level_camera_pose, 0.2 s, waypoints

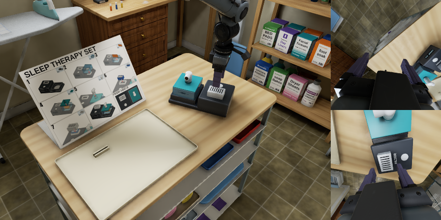R 219 589 878, 1 100 0, 38 0 93, 62. L 325 516 1234, 0 100 0, -15 0 -99, 94. Base. Camera 742, 1 65 76, 100 -1 0
R555647470501600500538500593062 L581629558500600500485500401094 B500500500

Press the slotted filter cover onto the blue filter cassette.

R555639470500600500537500593062
